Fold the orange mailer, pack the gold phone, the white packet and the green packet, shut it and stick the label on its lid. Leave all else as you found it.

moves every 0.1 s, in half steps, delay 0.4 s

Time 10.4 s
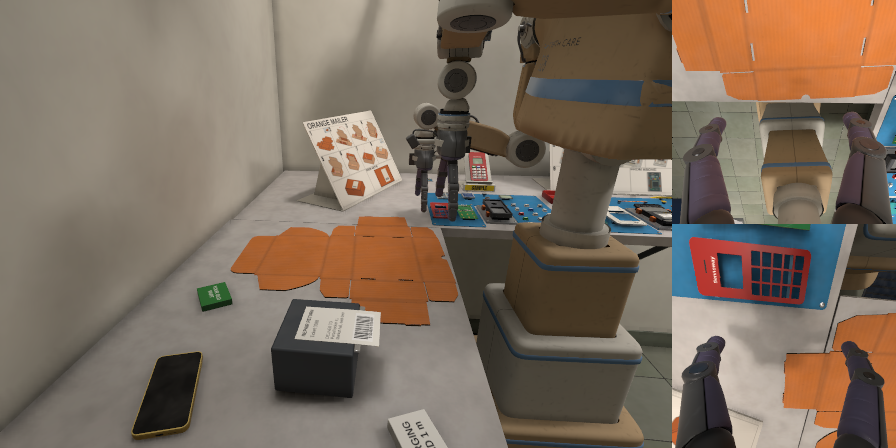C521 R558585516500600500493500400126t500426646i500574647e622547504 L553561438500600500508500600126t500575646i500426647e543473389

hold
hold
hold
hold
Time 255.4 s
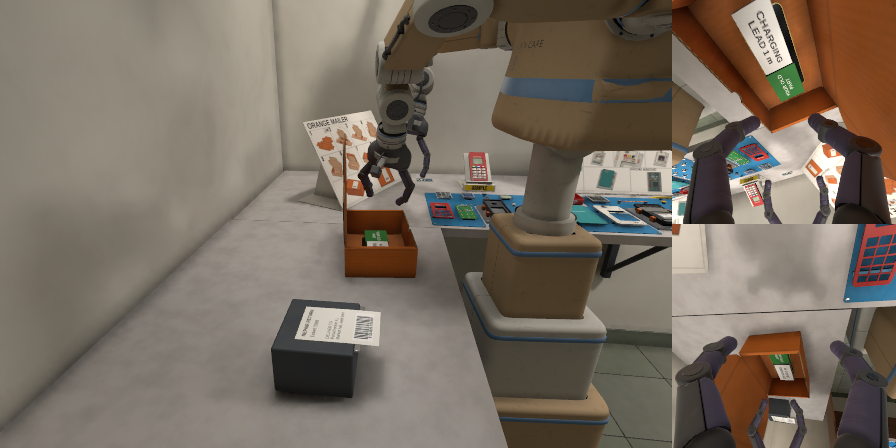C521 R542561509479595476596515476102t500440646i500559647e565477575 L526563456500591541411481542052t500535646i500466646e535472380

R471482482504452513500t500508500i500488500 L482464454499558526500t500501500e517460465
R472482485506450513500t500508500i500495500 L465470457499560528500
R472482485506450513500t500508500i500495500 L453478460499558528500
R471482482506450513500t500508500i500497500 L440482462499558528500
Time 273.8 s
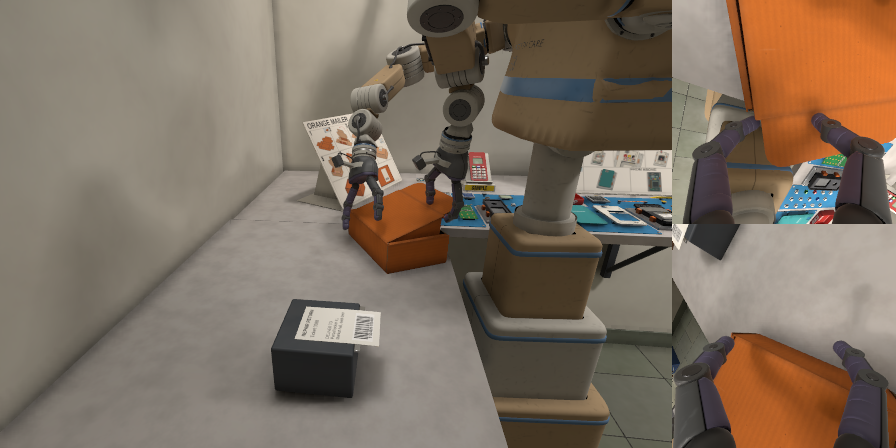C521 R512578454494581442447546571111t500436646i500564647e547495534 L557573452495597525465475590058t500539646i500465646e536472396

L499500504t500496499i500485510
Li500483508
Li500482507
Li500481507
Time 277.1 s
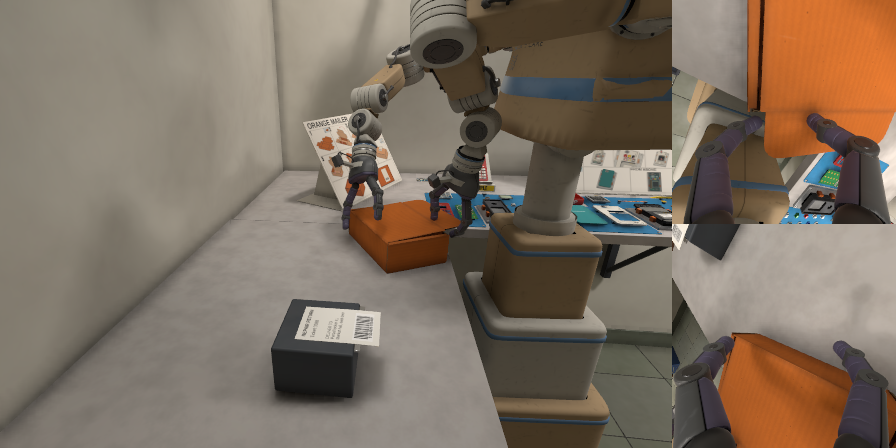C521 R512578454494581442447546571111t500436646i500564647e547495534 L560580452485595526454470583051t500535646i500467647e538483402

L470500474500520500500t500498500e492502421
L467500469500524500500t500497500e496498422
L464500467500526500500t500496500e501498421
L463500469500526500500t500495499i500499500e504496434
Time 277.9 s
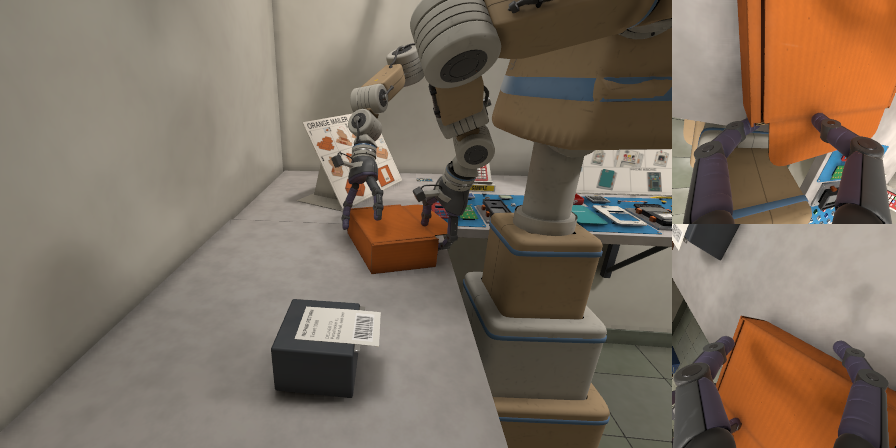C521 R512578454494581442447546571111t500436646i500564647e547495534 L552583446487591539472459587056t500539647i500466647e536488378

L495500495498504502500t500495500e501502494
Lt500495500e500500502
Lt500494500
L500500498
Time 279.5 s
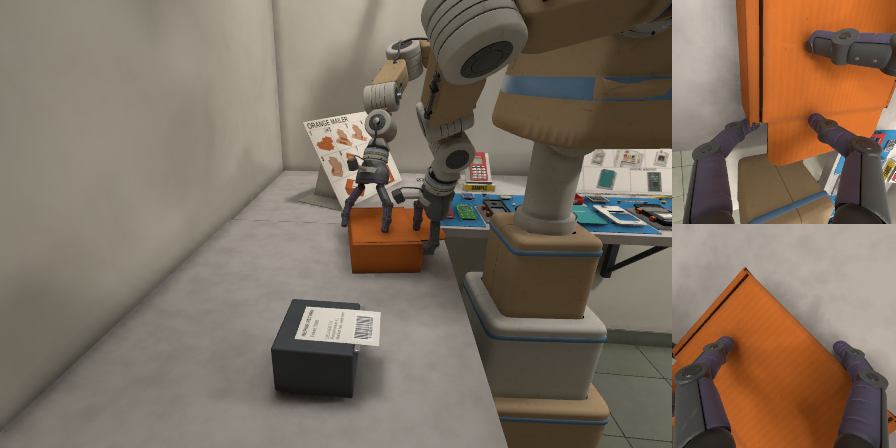C521 R514582457481590460431517570111t500436646i500564647e545491530 L545583440493591541487459590051t500533646i500465646e538486367

L542480571486476489500i500499501
Rt500500499 L542508577484474489500t500501500
R502498500 L538526566485476491500
L533530551489480494500e515522590
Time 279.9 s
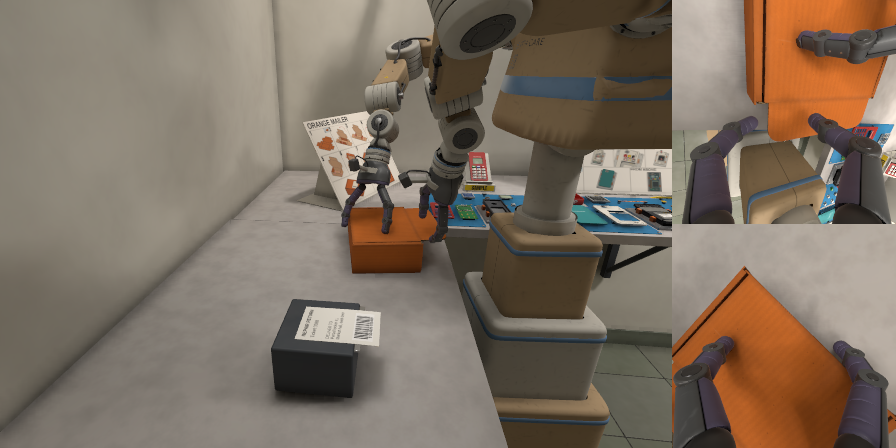C521 R514582457480590460431516570112t500436646i500564647e545491530 L548573439493592539485460590056t500536646i500463646e537479367

L522524533493488497500e513516559
hold
Rt500501501
hold
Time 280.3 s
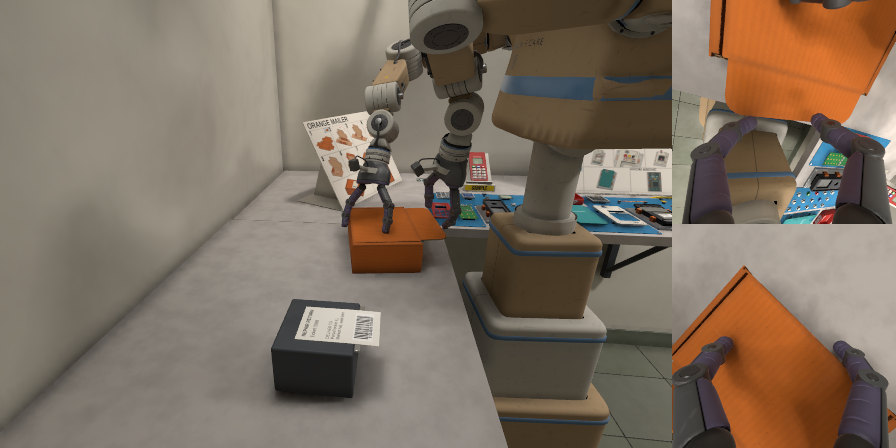C521 R514582457480590460431516570113t500435645i500564647e545491529 L556574453494596528466471590060t500538646i500462647e536479393

L502498498
hold
L502506500
R503500496500504500500 L504528501
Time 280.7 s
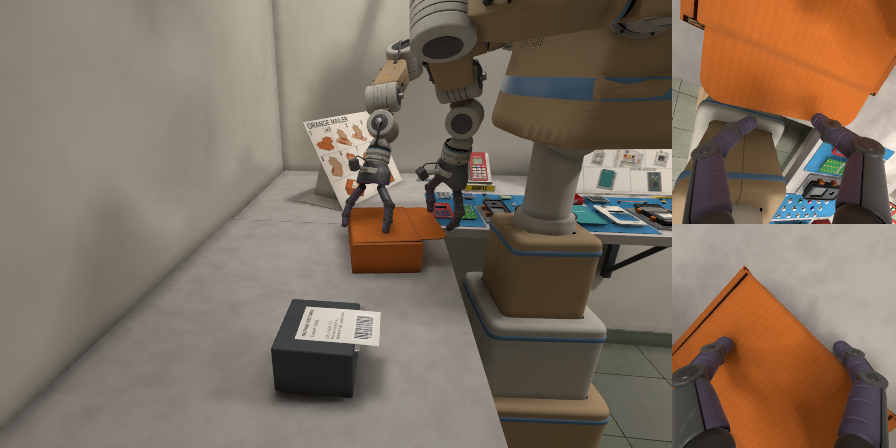C521 R514582457480590460431516570112t500435645i500564647e545491529 L558577457494597525461475589060t500538646i500462647e538481401

R503500496498506498500 L504548501
R502498498497504495500 L504552499
R500494500495502493500 L502550498
R498490502490502490500 L502550498498500500500
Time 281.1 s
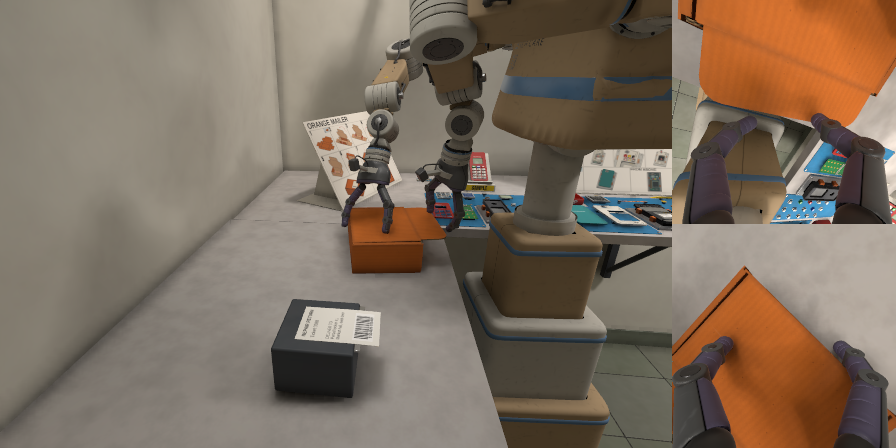C521 R514582457480590460431516570112t500435646i500564647e545491530 L558578457494597525461475589060t500538646i500462647e538481401

R495486503484502487500 L498540498t500499501
R495484505481504482500 L490518498
R493484505481506480500 L484498497
R495486503481508480500 L480480498
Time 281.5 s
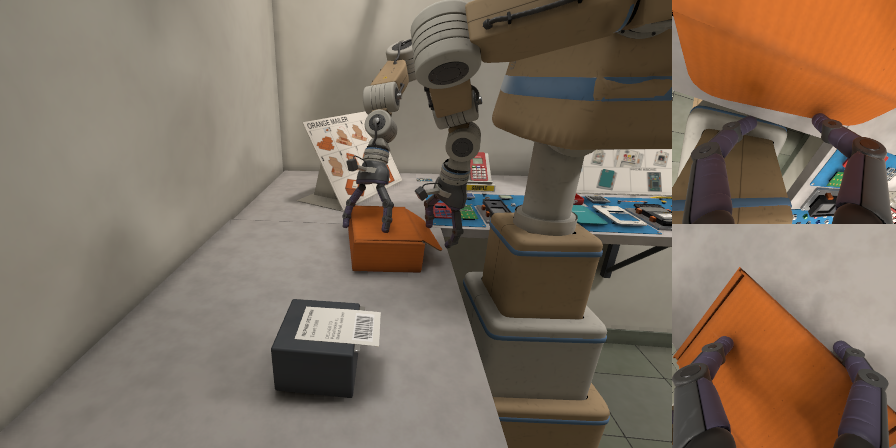C521 R514582456483589458433521572112t500435646i500564647e546492530 L559589457494597525461474589061t500539646i500462647e539490401

R498488502485508485500i500497500 L478470498
R504492499492506490500i500495501 L474464499499498504500
Ri500493501 L470462498501498506500t500505500
R509498498i500491502 L468462498500496508500
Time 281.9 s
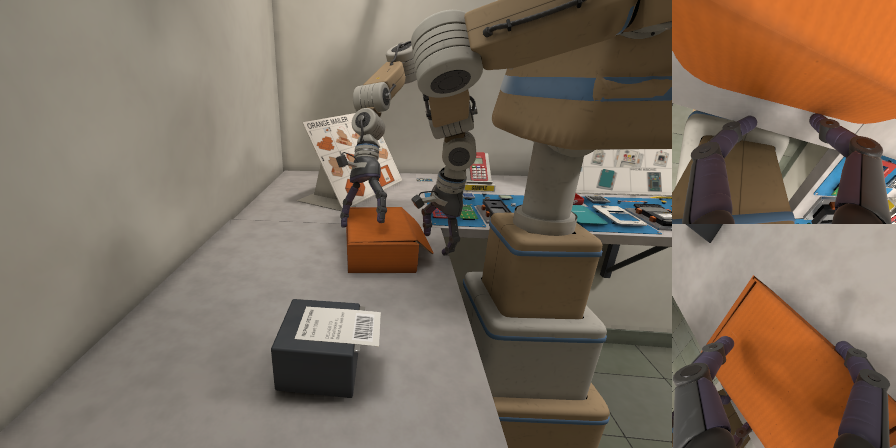C521 R512579457493584447440539570115t500436646i500568646e546493534 L557592457495597524462475589057t500536646i500462647e540493401

Ri500490502 L468466498500496510500t500506500
Ri500489503 L467474500499496514500
R507500497502500500500 L470486498499498516500t500505500
R509502496505498505500i500490502
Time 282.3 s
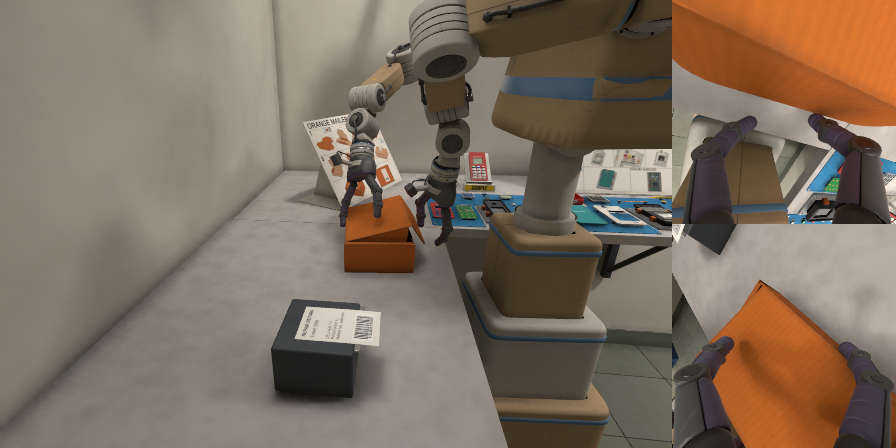C521 R512578457495582442444546569117t500436646i500570645e547494536 L552585457492597524462475589057t500536646i500462647e538487400

R511504496510496510500i500491502
R513508494515494515500t500501500 L506494499
R515508495515494515500 L510494500
R511504496511496508500 L508494500
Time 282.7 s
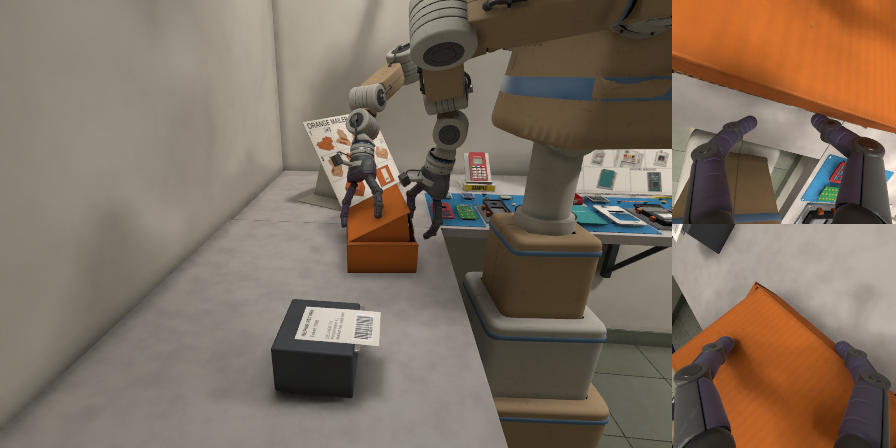C521 R512578457495582443444545569113t500435646i500565646e547494536 L546582457484596524464472589060t500539646i500462647e538483400

R506502499t500503501
Ri500496501
Lt500501501
R504502499505500505500t500504501i500497500 L507494497
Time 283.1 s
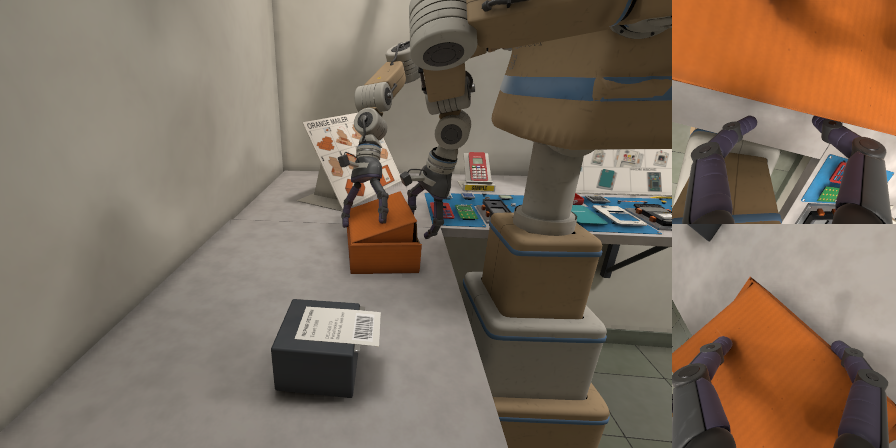C521 R513579457490586449437534570111t500434645i500562647e546493534 L547581457483596524464471589061t500540646i500462647e538483401

R505508495512498510500i500498500 L521488496501500496500t500501501e500490502
R505510493517498516500t500505501 L535482496501502494500t500499500
R505510493519500518500i500500501 L539472497t500498500
R505508495515500517500i500501500 L535464498500500498500t500498499
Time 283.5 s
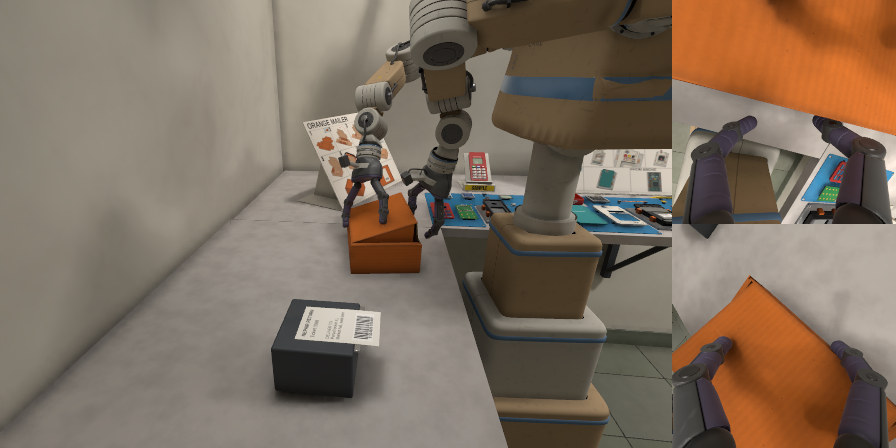C521 R513579457490586450437533570111t500433646i500561647e546492534 L547581457483596524464471589062t500540646i500462647e538483401

R505508497512500512500 L529456499
R502502498 L518460499498500500500
R499490504498494498500t500501500i500501499 L510476500
R492474511493488495500i500502499
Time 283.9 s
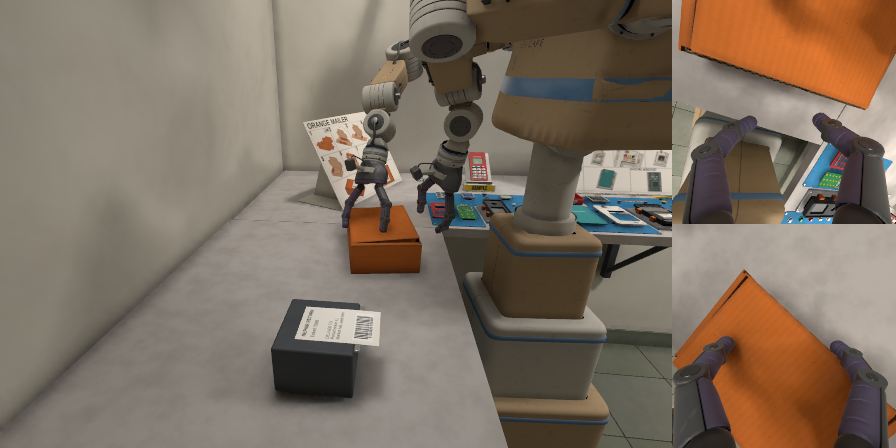C521 R514582456481589460434518572108t500437646i500561647e545492530 L554577457486596525464472589061t500540647i500462647e538480402

R485446515493492497500t500499500
R486434518t500498500i500502500
R496456509 L502498498
hold
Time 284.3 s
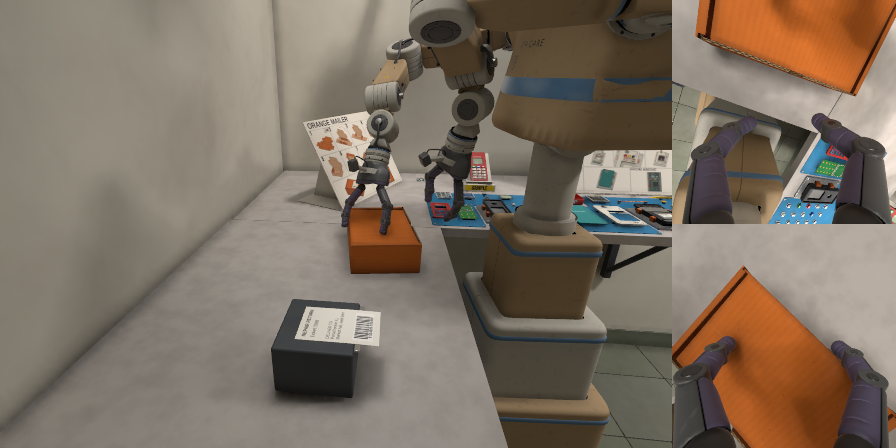C521 R513581457480590460431516571107t500438646i500562647e545491528 L557571457486596524463472589060t500539646i500462647e538475404

Rt500499500
hold
hold
hold
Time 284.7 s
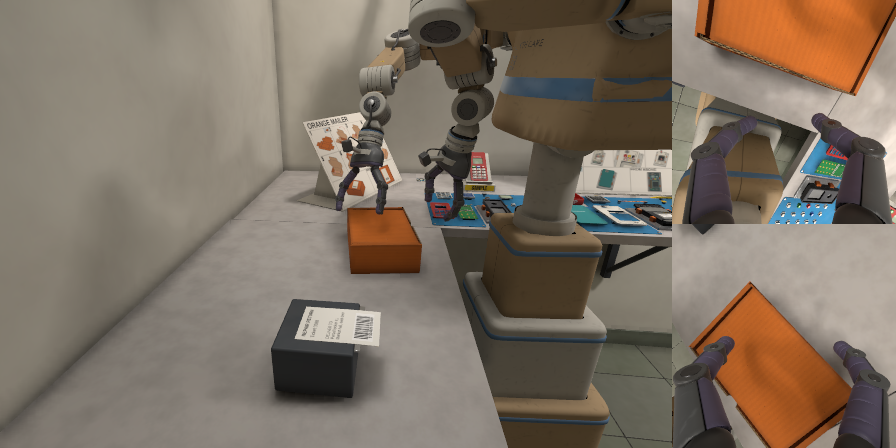C521 R511572459482589458430518569112t500436646i500564646e544485534 L557571457486596524463473589060t500539646i500462647e538475404

R503496496
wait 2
L495498471508496501500t500498500i500502500
L485498440516490503500t500488500i500512500
R501498496 L475502406524486502500
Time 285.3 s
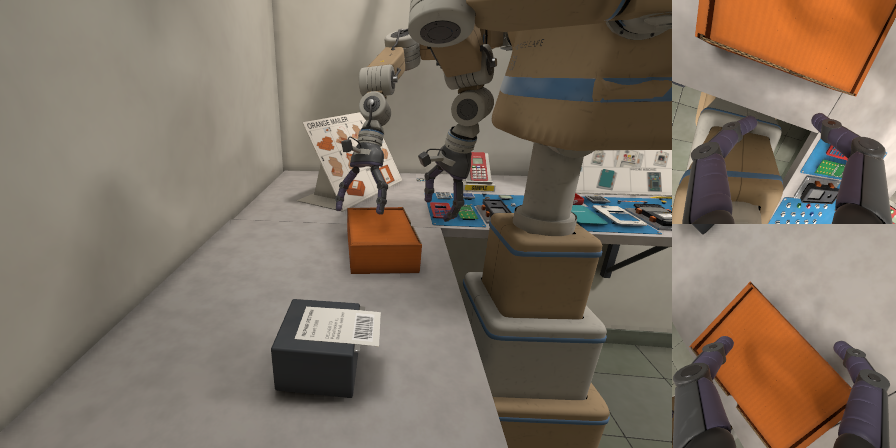C521 R511572459482589458430519569113t500435646i500565647e544485534 L556571457486596524463473589060t500539646i500462647e538475404

L471504387528484503500t500488500i500513500
L472504381530482504500t500498500i500504499
L473502385530482504500t500498500i500503500e595548253
L471502385529482506500t500497500i500504499e640538276
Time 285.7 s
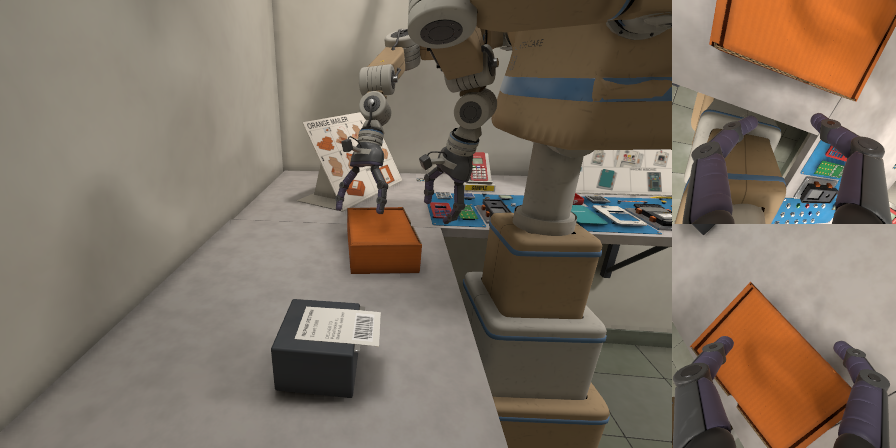C521 R511572459482589458430519569113t500435646i500564647e544485533 L555571451484594529461467586055t500536646i500464647e536476396

L466502380531480506500t500492498i500511497e673526307
L464504377531480508500t500499500i500501500
L463502375531480508500t500496499i500506499
R501498504 L466502380531482508500t500501501i500499501
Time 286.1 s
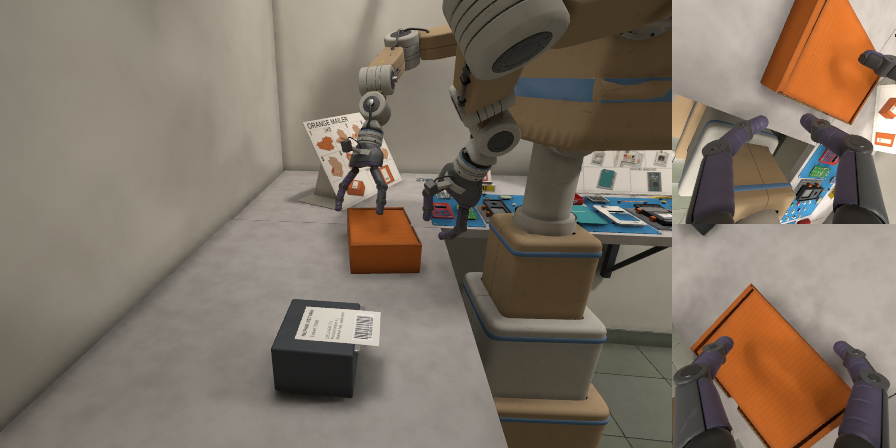C521 R511572458482589458430518569113t500435646i500564647e544485533 L548572428478587545451450572035t500527646i500475647e544486349

L466504378533482506500t500495499i500506498
L466504380533480506500t500501501i500497501
L467502382531480506500i500497501
L471502393528484505500
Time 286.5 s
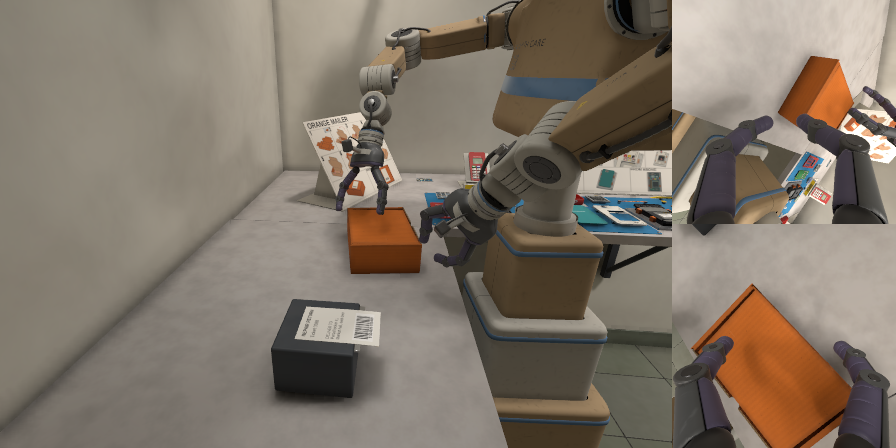C521 R511572458482589458430518569113t500435646i500564647e544485533 L541572402467574558445434551025t500522645i500480646e578487317

L475502406526486505500
L479500427522486504500
L487500449516490503500
L493498470
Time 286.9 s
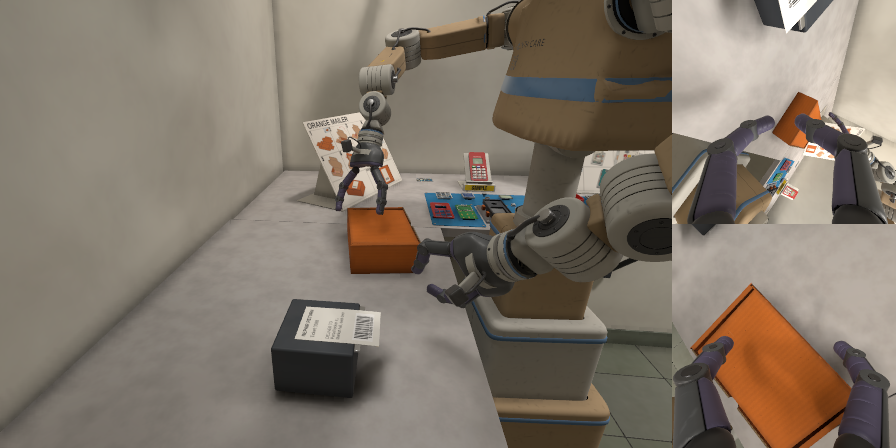C521 R511572459482589458430518569113t500435646i500564647e544485533 L533573376455557568442423526023t500521646i500481646e592485312

hold
hold
hold
hold
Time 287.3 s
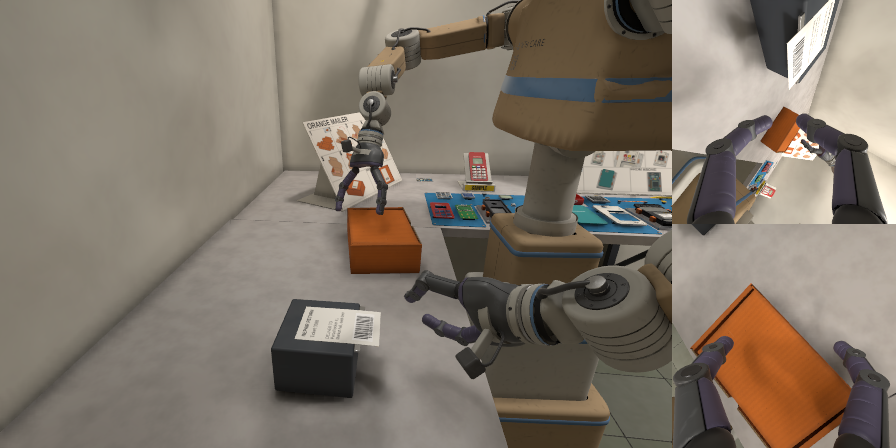C521 R511572459482589458430518569113t500435646i500564647e544485533 L528574359447545572443418509026t500522646i500479646e591489313

L502498500
L494502501
L475512503500498500500
L460522505
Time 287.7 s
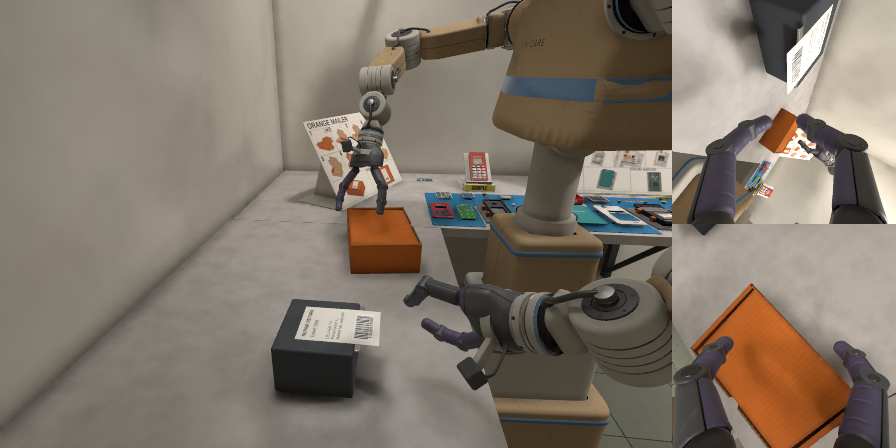C521 R511572459482589458430518569113t500435646i500564647e544485534 L528574358447544572443418508026t500522646i500479646e591490313

L454526506
L456522506
L460512505
L471504505
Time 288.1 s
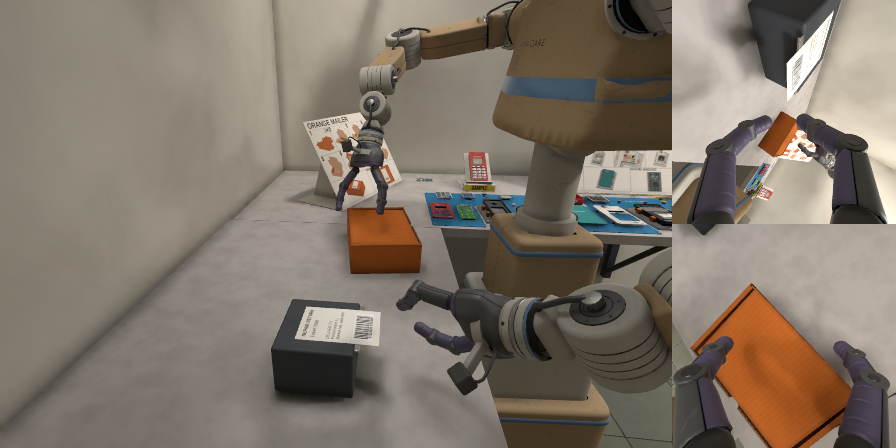C521 R511572459482589458430518569113t500435646i500564647e544485533 L524576358446544572443418507026t500522646i500479646e589492314

L479498504
L487496506
L493496503
hold
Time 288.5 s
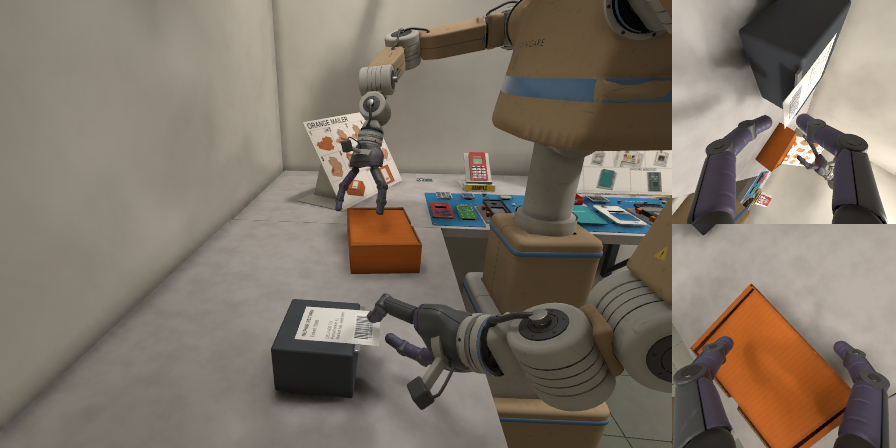C521 R511572459482589458430518569113t500435646i500564647e544485533 L514581358446544572443418507026t500522646i500479646e583499319

hold
Lt500495500i500505500
hold
Lt500495500
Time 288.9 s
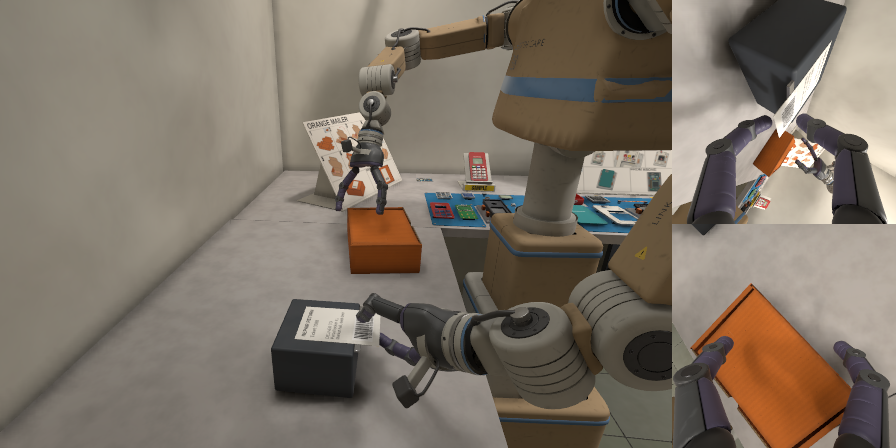C521 R511572459482589458430518569113t500435646i500564647e544485534 L512581359446544572443418507026t500522646i500479646e581500320

Lt500495500i500505500
Lt500495500i500505500
Lt500495500i500505500
Lt500495500i500505500
Lt500495500i500505500
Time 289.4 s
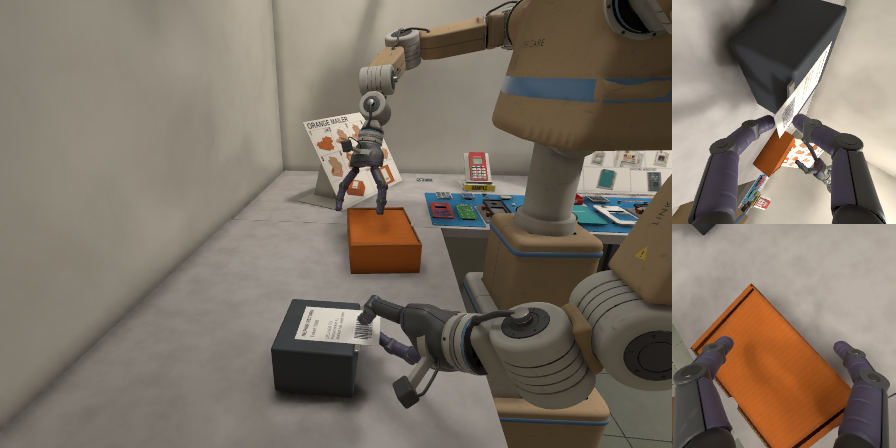C521 R511572459482589458430518569113t500435646i500564647e544485534 L512581359446544572443418507017t500517646i500483646e581500320

Lt500495500i500505500
Lt500495500i500505500
Lt500500499i500506500
Lt500496498i500506498
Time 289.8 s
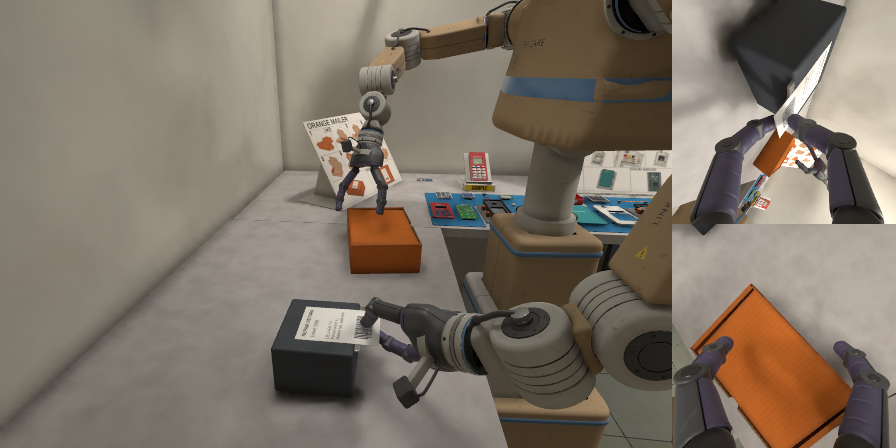C521 R511572459482589458430518569113t500435646i500564647e544485533 L512581359446544572443418507006t500511646i500488647e581500320

Lt500492496i500510495
Lt500489495i500512493
L502494502
L502488502t500491496
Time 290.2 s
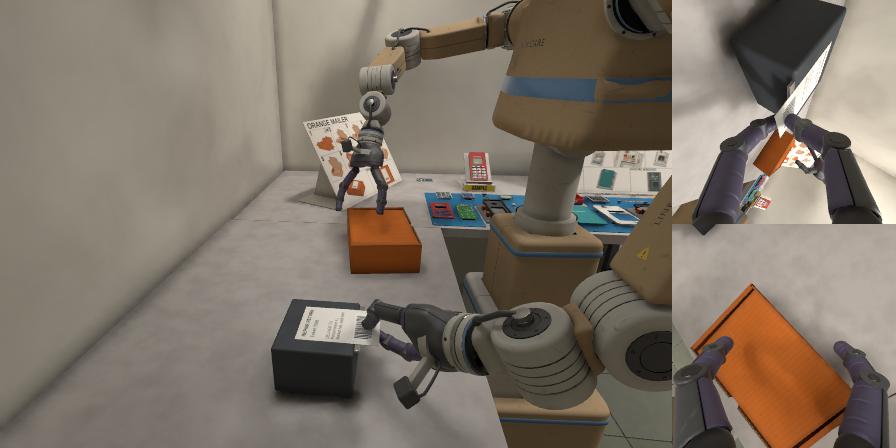C521 R511572459482589458430518569113t500435646i500564647e544485533 L512581358446544572443418507001t500509647i500491648e581500320

L502478502
L498462502t500493497i500509496
L498448502t500493497i500510496
L493434503t500494497i500508496
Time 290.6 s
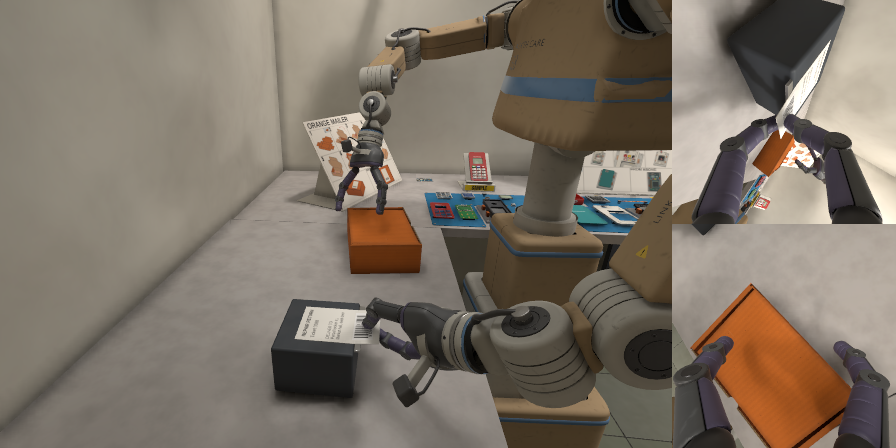C521 R511572459482589458430518569113t500435646i500564647e544485533 L512580359446544572443418507000t500507646i500493646e581500320

L493422503t500495498i500507497
L491410504t500498499i500503499
L493406503
L498406502t500497499
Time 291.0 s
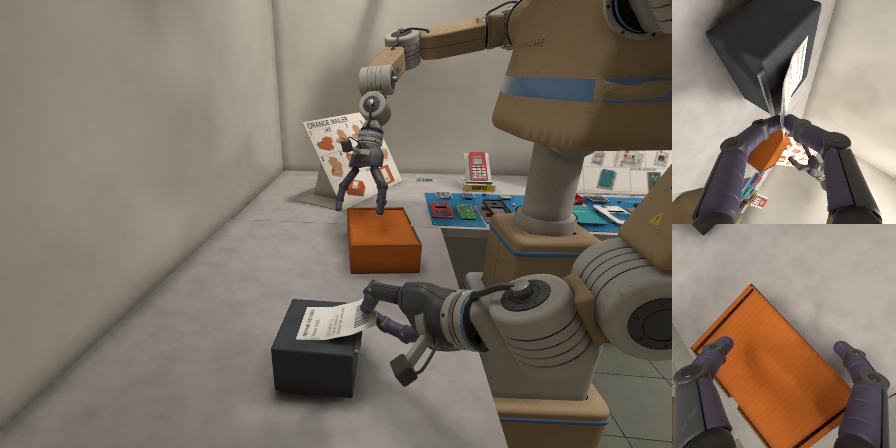C521 R511572459482589458430518569113t500435646i500564647e544485533 L511572359446544571443418507000t500506645i500494646e582494317

L502420502t500496498i500505498
L504442503t500497499i500503499
L502462502
hold
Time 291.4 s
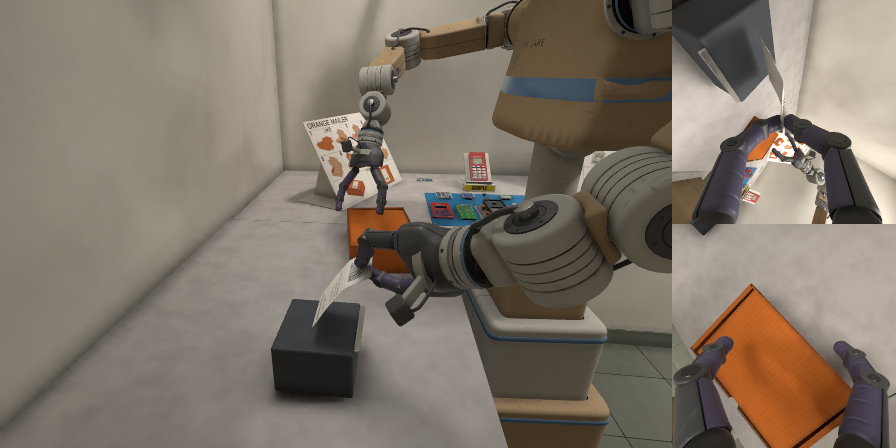C521 R511572459482589458430518569113t500435646i500564647e544485534 L509554359445544571443418507000t500507646i500493646e589482312

hold
hold
L504496503
R504494503
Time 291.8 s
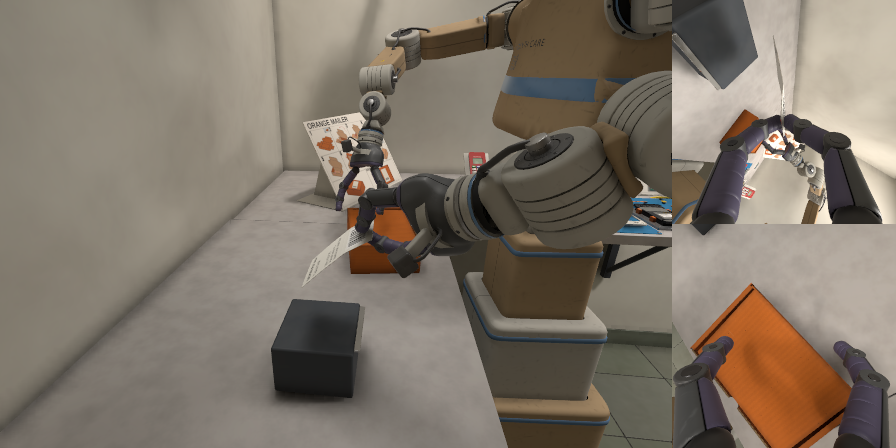C521 R511572459482589458430518569113t500435646i500564647e544485533 L509543359446544571443418507000t500507646i500493646e596478310

R502458502
R502414502
R504424503
R504466503
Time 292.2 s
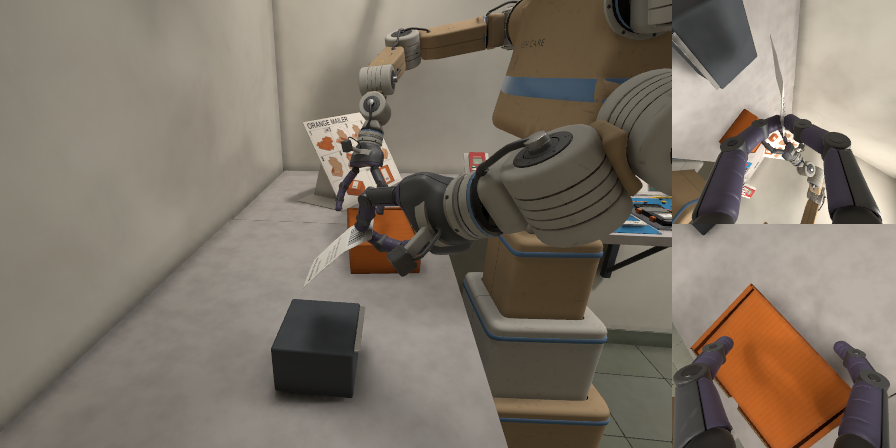C521 R511572459482589458430518569113t500435646i500564647e544485533 L509543359446544572443418507000t500507646i500493646e596478310

hold
hold
hold
R504496501
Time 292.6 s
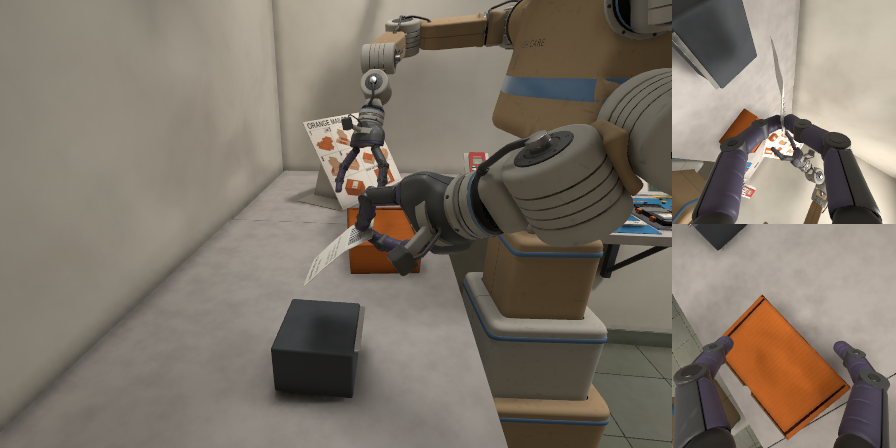C521 R511559459482589458430518569113t500435646i500564647e544477536 L509543359446544572443418507000t500507646i500493646e596478310

B499501503
B494506516
B488512533
B484516544
B484516545
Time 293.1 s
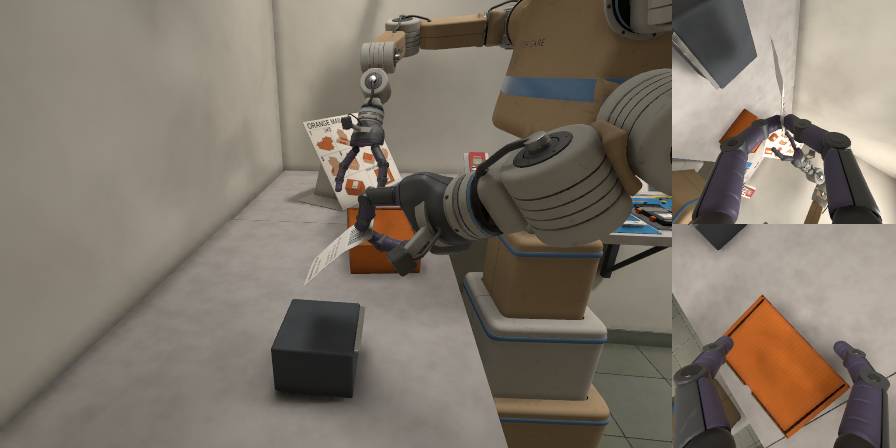C521 R511559459482589458430518569113t500435646i500564647e544477536 L509543359446544572443418507000t500507646i500493646e596478310

B487512535
B494506517
hold
hold
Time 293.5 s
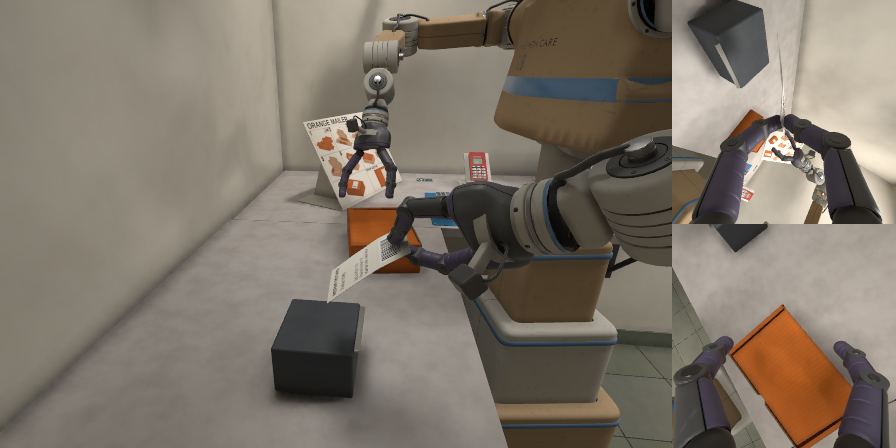C521 R515559446486589457424519563113t500435646i500564647e541477525 L521543346440544567442418503000t500507646i500493646e612478305

hold
hold
hold
hold
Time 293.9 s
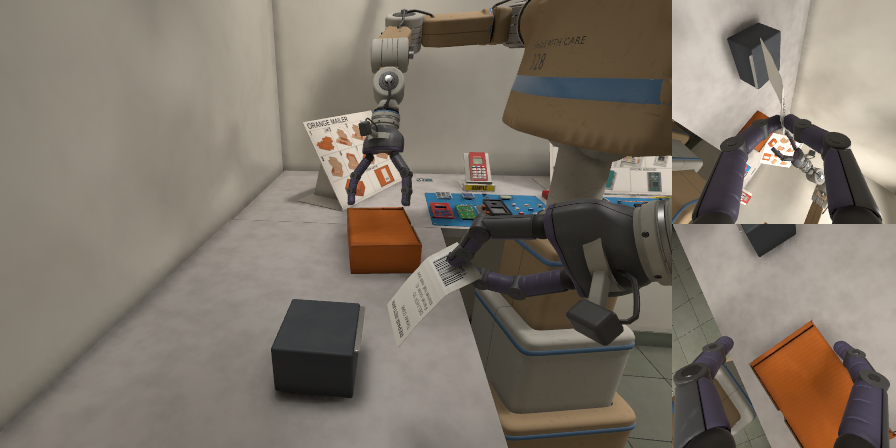C521 R519559435488589456420518558113t500435646i500564647e540477517 L531543337436544563443418499000t500507646i500493646e624478301

hold
hold
hold
R506500513499514494500t500494500i500506500 L510498524
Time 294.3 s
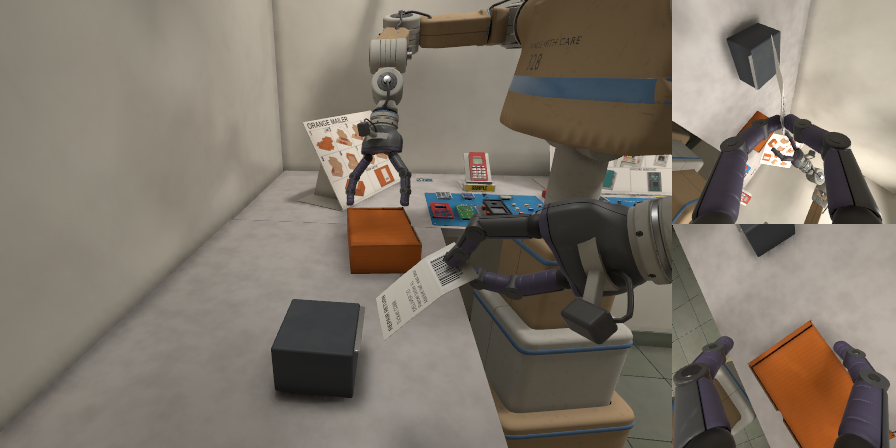C521 R519559435489589456420518558113t500435646i500564647e540477516 L531543336436544563442418499000t500507646i500493646e625478301

R507502526499528486500 L517500552
R511504541498542477500 L526502578
R513506551497552473500 L531504595
R512506553497558471500 L532504602
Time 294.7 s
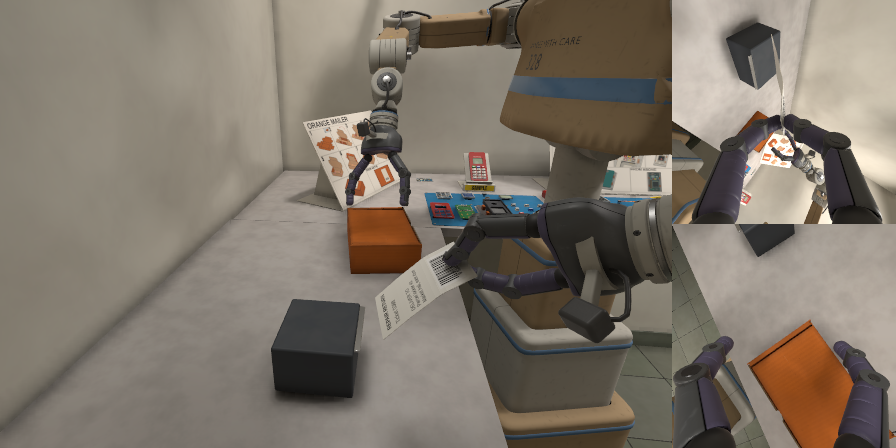C521 R518559436489589456420518558113t500435646i500564647e540477516 L531543337436544563442418499000t500507646i500493646e624478301

R512508553498560469500 L531504604
R512508555498560469500 L533504604
R512506553497558471500 L533504604
R512506553495558471500 L531504604
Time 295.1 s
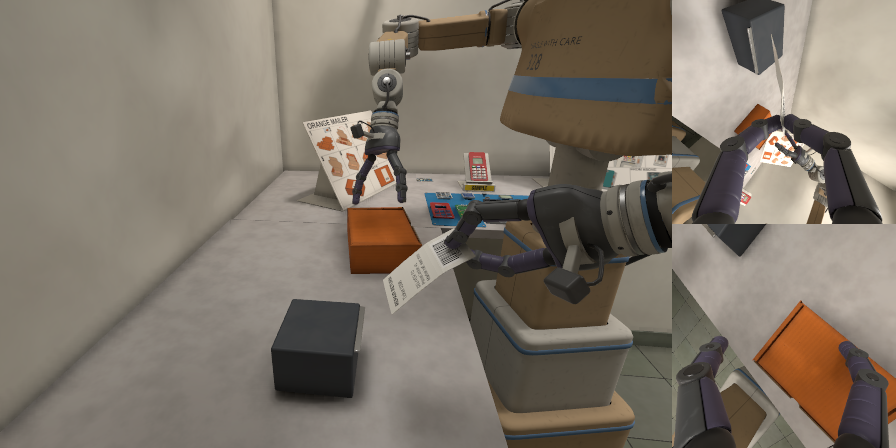C521 R520560443489590458444530577125t500429646i500571646e541479523 L535544351436544563442418499000t500507646i500493646e626478301

R510508553496558469500 L531504604
R512508553498558469500 L531506604504504503500e436542516
R512506553498558469500 L525508604506506503500e426552525
R512506553498558469500 L509510603e418564537
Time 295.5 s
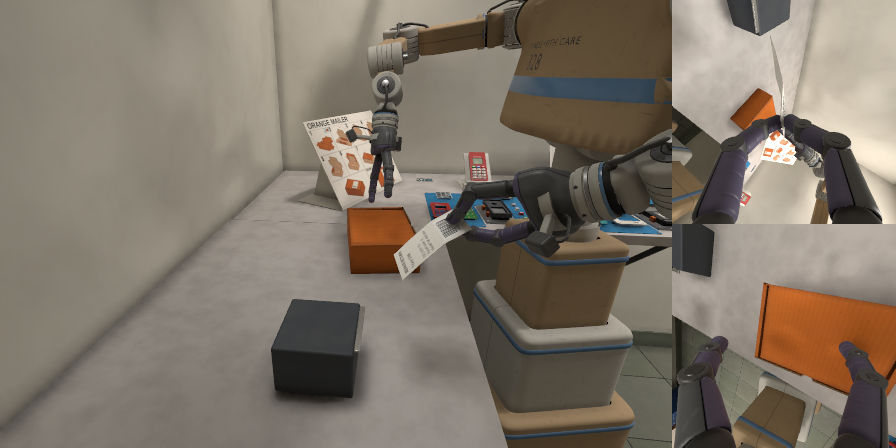C521 R522562454491591460490539592125t500429646i500571646e543483532 L541546373436544563442418499000t500507646i500493646e622480302

R512508553498560469500 L496512607500500500500e411574552
R512508553498560469500 L482510606496496499500e408574568
R510506553495558471500 L474512605496494499500i500504498e409568581
R511506549497552473500 L473512601496496499500t500496498i500506498
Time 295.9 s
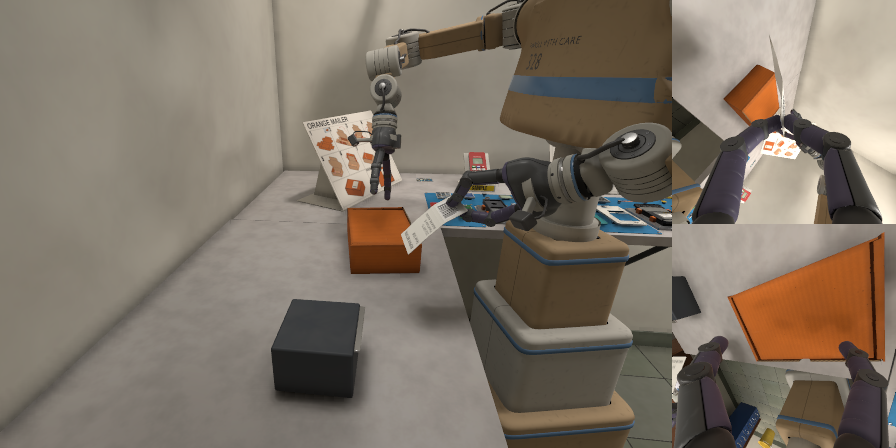C521 R525564465495592461538538584125t500429646i500571646e546485541 L547548395437542565443418498000t500507646i500493646e609489305

R511506541498544477500 L471514598t500495498i500507497
R510504532497536481500 L469514600500500500500t500494497i500508496
R506502523499526486500 L469514600t500493497i500509496
R504500511500514492500 L471512598t500492496i500510495e448520594
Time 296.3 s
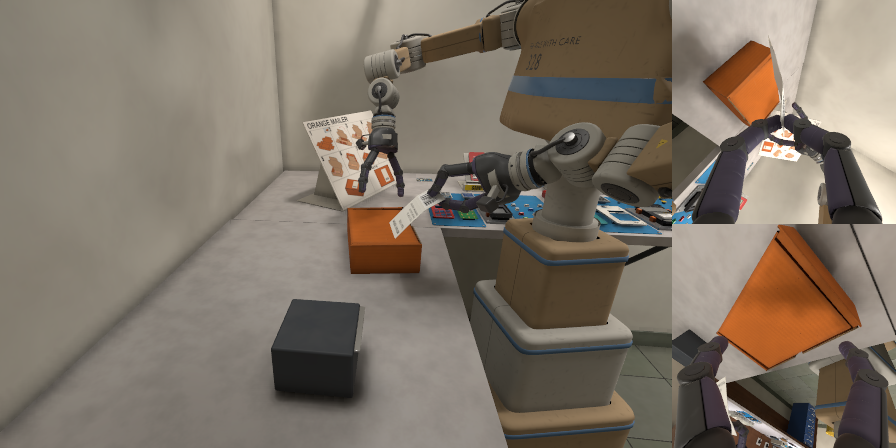C521 R527566476498592460577526558125t500429646i500571646e551488551 L543551418436543563443418498000t500507646i500493646e590505319

L472512594
L473512587i500511495
L478510575
L483508558
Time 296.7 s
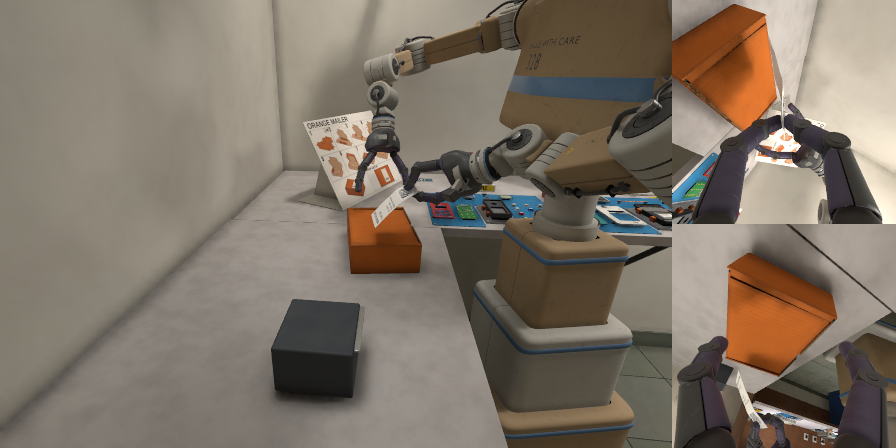C521 R528568484500591459593515534125t500429646i500571646e555489556 L536554439436544563443418499000t500506646i500493646e577514338

L488506541
L496500520
L501498504t500495498i500507497
Lt500497499i500503499
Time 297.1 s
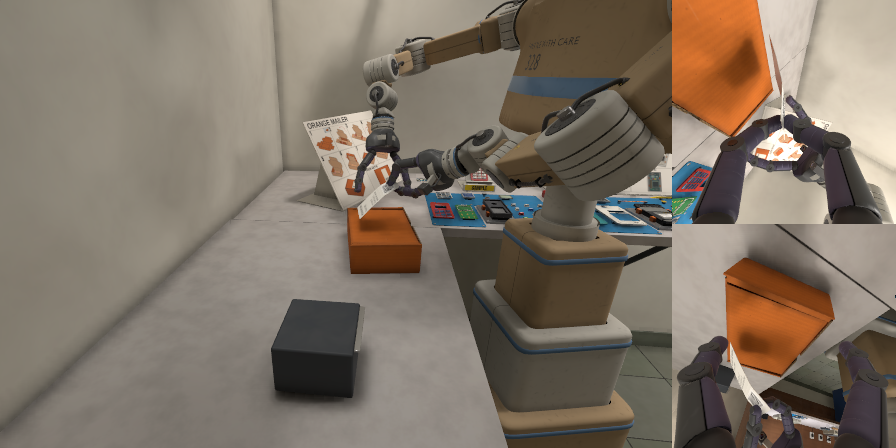C521 R528568484501591459594514532125t500429646i500571646e556489557 L530557458436544563443418498000t500506645i500494646e570518356

hold
hold
hold
hold
